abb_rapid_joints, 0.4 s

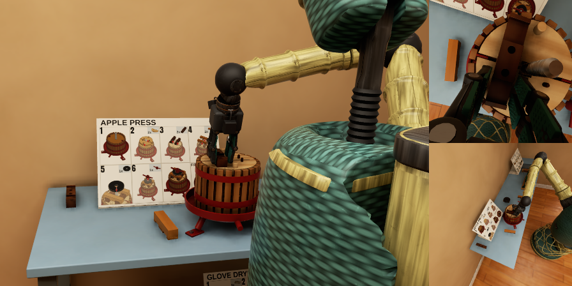R joints 135 41 63 125 -78 -78 -85, 609 -124 235, 28 -10 -96, -32 -95 1, 38. Torso joints 483. Camera -387 574 591, 80 -54 -26, -55 -83 5
MoveAbsJ [134.7,41.2,63.1,125.4,-77.7,-78.2,-84.6], vmax, fine, tool0;
g_MoveTo 37.5;
Set_torso [483.1];

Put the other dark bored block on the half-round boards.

MoveAbsJ [134.9,41.4,63.9,125.1,-77.1,-78.9,-85.0], vmax, fine, tool0;
